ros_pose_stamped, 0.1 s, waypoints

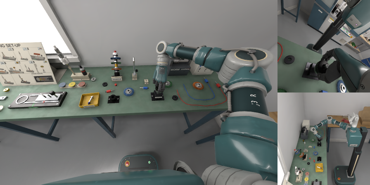R 505 -163 109, -1 -1 -100, -97 23 1, 44, tips 15 15 124, 24 73 125, 6 75 125, -10 42 57, -22 41 51. Base. Camera 127 -7 560, 60 -3 -80, -5 -100 0
pose: {position: {x: 0.5046, y: -0.1632, z: 0.1090}, orientation: {x: 0.622, y: -0.783, z: 0.001, w: 0.008}}
gripper: {position: 0.0436}
thumb: {thumb_x: 0.0148, thumb_y: 0.0151, thumb_z: 0.1243}
index: {index_x: 0.0239, index_y: 0.0726, index_z: 0.1252}
middle: {middle_x: 0.0061, middle_y: 0.0749, middle_z: 0.1253}
ring: {ring_x: -0.0098, ring_y: 0.0420, ring_z: 0.0567}
little: {little_x: -0.0216, little_y: 0.0406, little_z: 0.0513}
base: {forward: 0.0000, left: 0.0000, turn_left: 0.000}

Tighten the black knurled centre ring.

pose: {position: {x: 0.5059, y: -0.1638, z: 0.1072}, orientation: {x: 0.411, y: -0.911, z: 0.002, w: 0.004}}
gripper: {position: 0.0291}
thumb: {thumb_x: 0.0187, thumb_y: 0.0521, thumb_z: 0.1143}
index: {index_x: 0.0214, index_y: 0.0531, index_z: 0.1202}
middle: {middle_x: 0.0055, middle_y: 0.0545, middle_z: 0.1184}
ring: {ring_x: -0.0099, ring_y: 0.0418, ring_z: 0.0565}
little: {little_x: -0.0216, little_y: 0.0415, little_z: 0.0508}
base: {forward: 0.0001, left: 0.0000, turn_left: 0.000}
